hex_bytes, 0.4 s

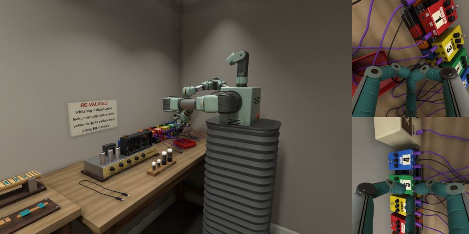R 49 256 1673, -20 82 53, 29 57 -77, 20, tips 0 -18 133, 16 9 132, -15 9 133. L 15 351 1482, -47 82 33, -67 -58 47, 1, tips 0 8 129, 10 -3 133, -8 -2 134. Base. Camera 482, 0 17 98, 100 -1 0

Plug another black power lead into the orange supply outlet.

82E7EE81D7F87F6807DC48008008008008008008008008007CC7FD80380080B808FFF8008008008008008008008008007FF8097FE
